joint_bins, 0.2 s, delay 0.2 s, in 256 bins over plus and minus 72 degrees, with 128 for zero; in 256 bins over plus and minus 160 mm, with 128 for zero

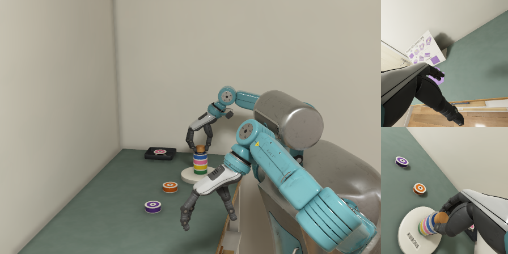R joints 93 145 -60 115 116 -67 -9, 250 -579 119, -1 0 -100, 96 -27 -1, 26, tips 16 24 124, 21 65 125, 4 65 126. L joints 147 44 -81 123 97 -98 80, 453 150 205, 0 0 -100, -100 0 0, 96, tips 15 12 123, 21 -106 124, 4 -106 125. Torso joints 123. Base. Camera 808 1217 773, -27 -92 -29, -96 28 -1

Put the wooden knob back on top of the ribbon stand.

127 120 135 136 106 105 182 30 128 128 128 128 128 128 128 128 128 128 128 128 128 128 128 128 255 128 128 128 128 128 128 128 128 128 129 128 128 128
